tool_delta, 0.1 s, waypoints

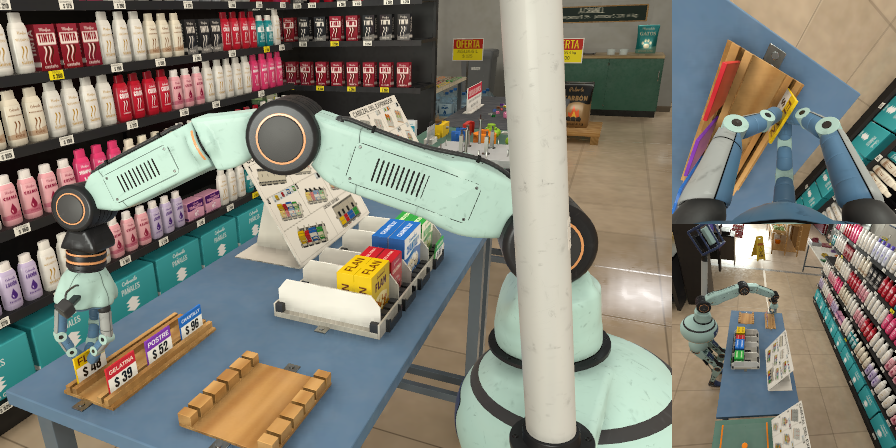R -429 510 797, -13 98 -12, -90 -6 43, 3, tips 0 -11 147, 7 5 147, -7 5 147. Base. Camera 565, -1 35 94, 100 3 0

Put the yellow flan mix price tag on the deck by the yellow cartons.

R500500500501500501497t500511495i490492493m511493494 B500500500
